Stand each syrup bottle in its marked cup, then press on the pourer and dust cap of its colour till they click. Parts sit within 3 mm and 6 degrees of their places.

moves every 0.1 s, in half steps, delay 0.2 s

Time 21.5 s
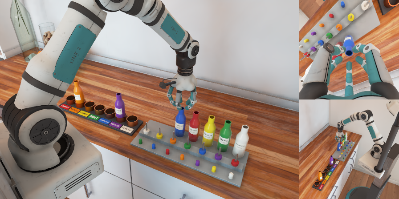C534 R534648455499600500547500588039t500472647i526491647m516522647r484523647l474491647e475524400

R500500498
R500512498
R500526498t500502500i499500500m499499500r501498500l502501500
R500532498t500505500i496501500m497496500r503496500l505502500
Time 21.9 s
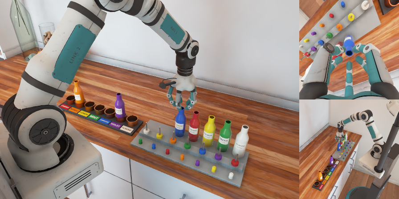C534 R534648455500600500547500588039t500472647i526491647m516522647r484523647l474491647e475524400

R498532498t500508500i492502500m497495500r505493500l508503500
R498526498t500505500i490503500m497496500r503495500l505502500
R500518498t500505500i495502500m496495500r503495500l506502500
R499510496i497501500m498497500l502501500
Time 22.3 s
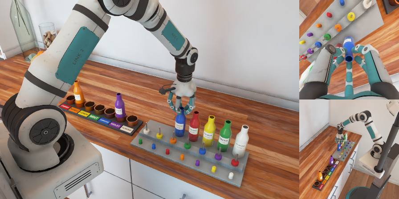C534 R534656456500600500547500588027t500479647i520493647m513518647r488517647l480493647e477528402

Rt500507497i493503495m494493495r506492495l509503495
Rt500512493i484505490m490487490r511486489l517506489
Rt500515491i480506487m488484487r513483486l521507486
R500494498t500515491i480506487m488483487r513482486l521506487
